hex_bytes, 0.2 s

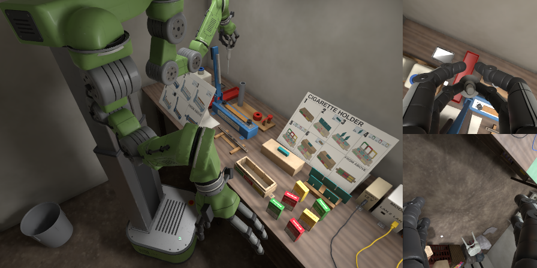R 61 538 216, 30 90 -30, 85 -40 -35, 126, tips 18 -74 147, 18 74 147, -18 74 147, -18 -74 147. L 158 505 1276, 30 87 39, 83 -4 -56, 11, tips 18 14 146, 18 -13 146, -18 -15 147, -18 15 147. Base. Camera 898, -1 69 72, 100 1 0

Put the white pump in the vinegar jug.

8008008008008008000008008008008008008008008008008008008008095CB80689780F70FEA68008008008008008008008107FB8007EF7FA800800800
